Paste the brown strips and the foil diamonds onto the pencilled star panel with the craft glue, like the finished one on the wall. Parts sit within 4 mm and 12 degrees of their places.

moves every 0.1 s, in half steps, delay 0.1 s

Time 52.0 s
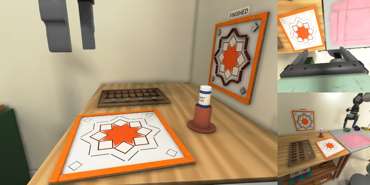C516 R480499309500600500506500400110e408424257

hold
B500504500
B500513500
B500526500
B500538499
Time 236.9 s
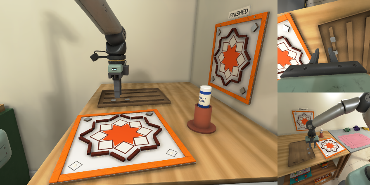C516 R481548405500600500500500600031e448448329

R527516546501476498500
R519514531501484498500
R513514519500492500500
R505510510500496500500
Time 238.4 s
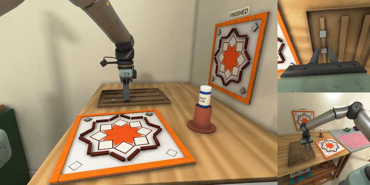C516 R487554415500600500483500599031e455460338

hold
hold
R500500500500500500497
hold
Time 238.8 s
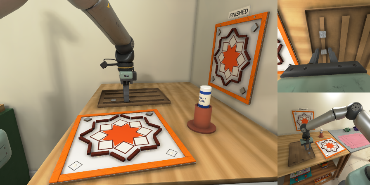C516 R486555415500600500483500599031e455461338

R500500500500500500497
hold
R500500500500500500497
hold
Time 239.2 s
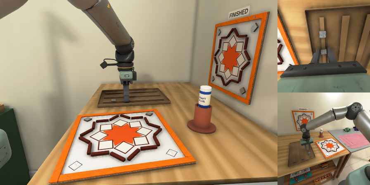C516 R486556415500600500483500599026e455461338

R500500500500500500497
hold
R500500500500500500497
hold
R500500500500500500497
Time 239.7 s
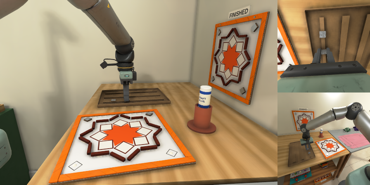C516 R486556415500600500483500599019e455461338

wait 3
R500488500
R501476496
R510472474500506500500
R521476448500512500500
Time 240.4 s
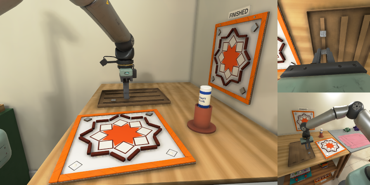C516 R487552414500600500483500599019e454459337

R528482425500516500500
R531486413500520500500
R535490408500524500500
R535494408500524500500
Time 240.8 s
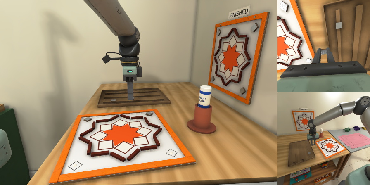C516 R493548397501600500497500600019e453453327

R535496408499524502500
R535496408499524502500
R535498408500524500500
R533500408500524500500
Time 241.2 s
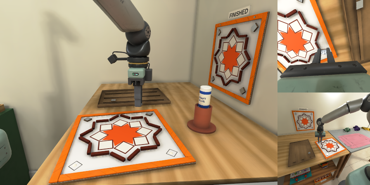C516 R501547377500600500516500599019e451448315

R535502408500526500500
R535504408500526500500
R535506408498524499500
R535506408500524500500
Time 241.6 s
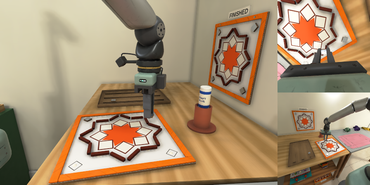C516 R509548356500600500535500594019e450445305

R535508410500524500500
R533512410500524500500
R527516427500520500500
R522516442500514500500
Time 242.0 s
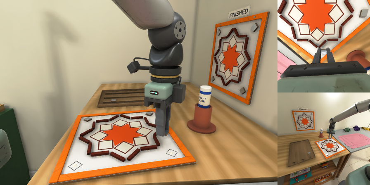C516 R516550336500600501551499586019e449445297

R513514464498508499500
R506512481
hold
R503502499500500500500
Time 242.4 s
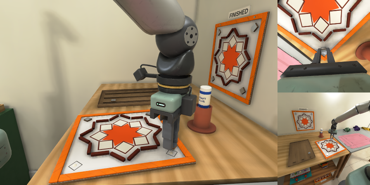C516 R519553330500600500556500583019e451446294

hold
R500500500
hold
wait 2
R500512500
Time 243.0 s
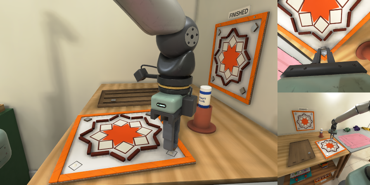C516 R519553329500600500556500583019e451447293

R500524500
R499522502
R499512502
hold
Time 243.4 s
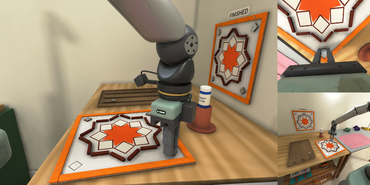C516 R519557330500600500556500583019e452448294

hold
R500500500
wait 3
R500500500500500500508
hold
hold
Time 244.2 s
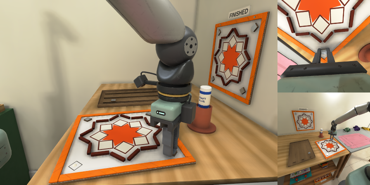C516 R519557330500600500556500583026e452448294

hold
R500496500
R500484500
R495474509500504500505
R483472533500508500500
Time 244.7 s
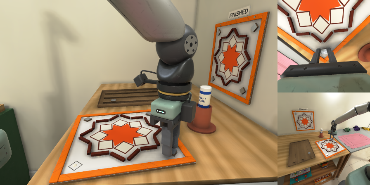C516 R519556330500600500556500583027e452448294

R469476557500514500500
R457480577500520500500
R452484586500526500500
R451488589499528502500
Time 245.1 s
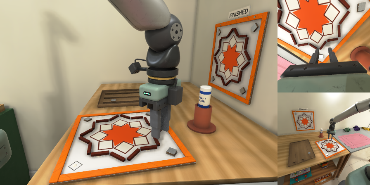C516 R513550341501600500564500577032e448443300

R450492591499528502500
R450494591500528500500
R450494591502528501500
R451496589502528501500
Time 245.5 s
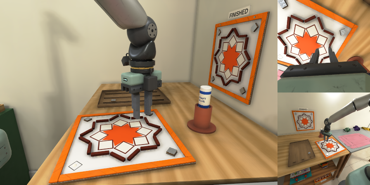C516 R502548361500600500579500561032e444441311

R451498589500528500500
R450498591500528500500
R450500591500528500500
R451502589500528500500
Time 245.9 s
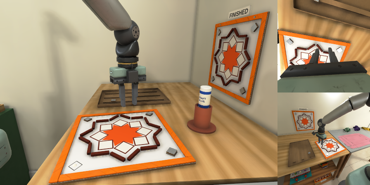C516 R491547381500600500591500542032e441441323

R451504589500528500500
R452506592500528500500
R455510584500526500500
R461514570502522501500
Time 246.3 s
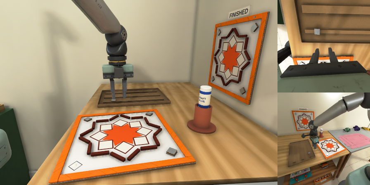C516 R480548401500600500598500522032e439443335

R472514550502516501500
R485514529500508500500
R493510515
R498504506
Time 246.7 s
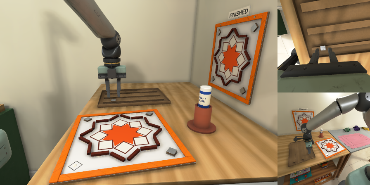C516 R473551413500600500600500509032e437447344

R499502502
hold
hold
hold
R500500500500502500500
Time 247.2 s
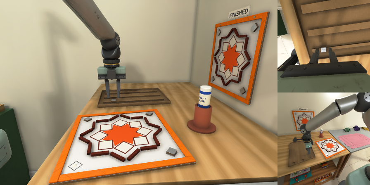C516 R473552414500600500600500509032e438447344

hold
hold
R500510500
R497522501
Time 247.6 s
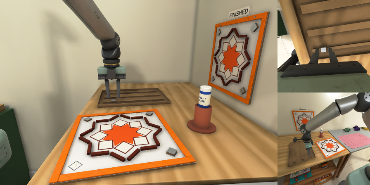C516 R473552414500600500600500509032e437447344

R497520501
R500508500
hold
R500502500500500500497
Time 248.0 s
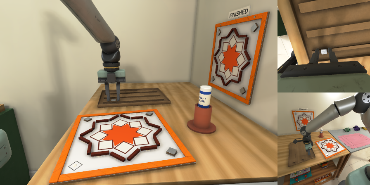C516 R472555414500600500600500509032e438448345

R500500500
R500500500500500500497
hold
R500500500500500500497
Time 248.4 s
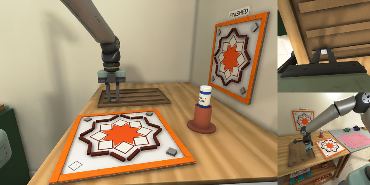C516 R472555414500600500600500509026e438449345

hold
R500500500500500500497
hold
R500500500500500500497
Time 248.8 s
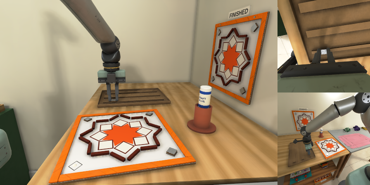C516 R472555414500600500600500509019e438449345

hold
R500500500500500500497
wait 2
R500488500500500500497
R500476494500502500500
R499474470500506500500
R497476444500510500500
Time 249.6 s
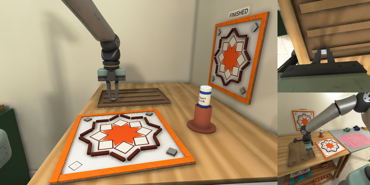C516 R472553413500600500600500508018e437447344

R496480421500514500500
R496486406500518500500
R496490398500522500500
R495494398500522500500
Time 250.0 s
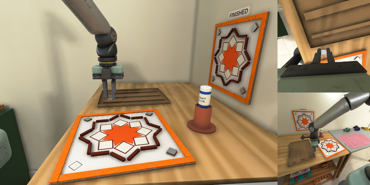C516 R472549397500600500600500497018e432438334

R494496400499520502500
R496498400499520502500
R496498398500522500500
R496500398500522500500
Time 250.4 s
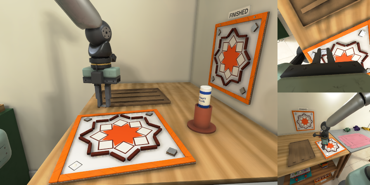C516 R471548375500600501598500481018e425431322

R495502398497522501500
R494504400497522501500
R496504400500522500500
R496506398500522500500
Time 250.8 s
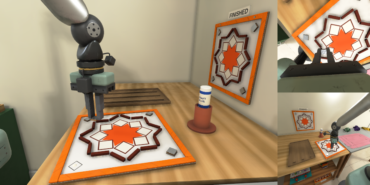C516 R470548352500600500593500465018e417426313

R496508400500522500500
R495512402500520500500
R497516417498516499500
R496516438497512501500
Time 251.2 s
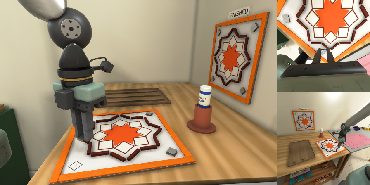C516 R469550330500600501586500450018e412424307

R497514461500508500500
R498512479500504500500
R500506492
hold
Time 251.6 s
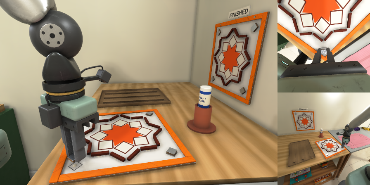C516 R468553320500600501583500444018e413424305

R500500500
hold
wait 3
R502512501
R502522501
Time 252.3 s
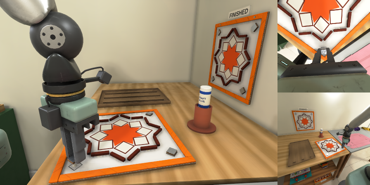C516 R468553320500600500583500444018e413424305

R502520501
R500510500498500499500
hold
hold
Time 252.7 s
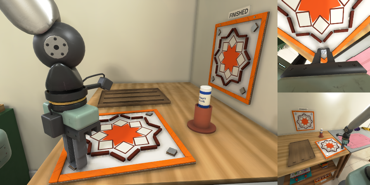C516 R469557320500600500583500444019e417425305

R500504500500500500508
hold
R500500500
R499486502
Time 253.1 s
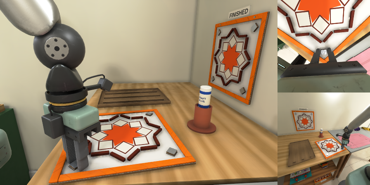C516 R469557320500600500583500444027e417426305

R499470502
R504452508
R508436513502500501540
R513420519502500501540
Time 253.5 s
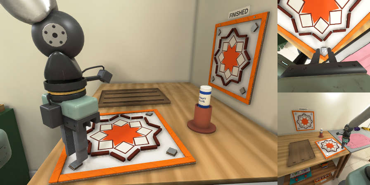C516 R469551321500600500583499444027e412424305

R519410525500500500540
R523406534500500500540
R522410536500500500526
R519426531
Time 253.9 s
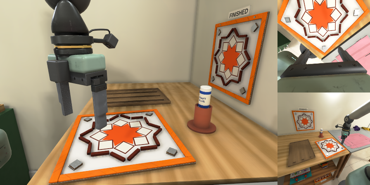C516 R473532326501600500583500444107e401421305

R517444524
R514464517
R507478511
R503490505
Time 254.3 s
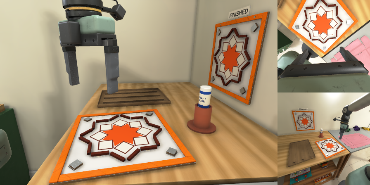C516 R476518332501600500583500444110e398421306

hold
hold
hold
hold
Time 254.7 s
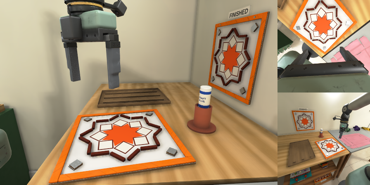C516 R477517332500600500583500444110e398421306

hold
hold
hold
hold
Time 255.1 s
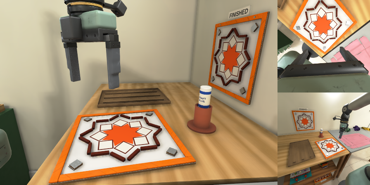C516 R477517332500600500583500444110e398421306

hold
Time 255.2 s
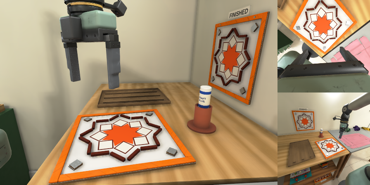C516 R477517332500600500583500444110e398421306

hold
hold
hold
hold
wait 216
done
